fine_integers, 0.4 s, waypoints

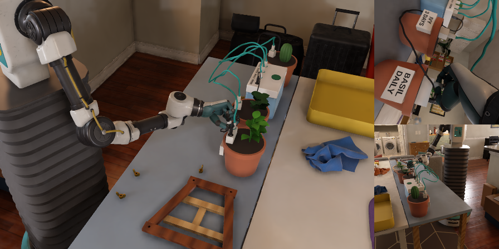R 433 -530 966, 12 -93 -36, 99 8 10, 0, tips 13 38 104, 19 59 107, 6 45 63, -10 43 56, -22 42 51. Base. Camera -433 -1177 1844, 54 56 -63, 73 -68 2
43279,-52959,96556,14338,14507,-8698,0,1274,3832,10445,1883,5898,10735,637,4484,6291,-990,4309,5615,-2198,4220,5074,0,0,0

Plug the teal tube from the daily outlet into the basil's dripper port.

43291,-53047,96558,14310,14563,-8803,0,1801,4329,10154,1981,5107,10242,637,4484,6891,-990,3909,6015,-2098,4020,5574,-12,-11,2
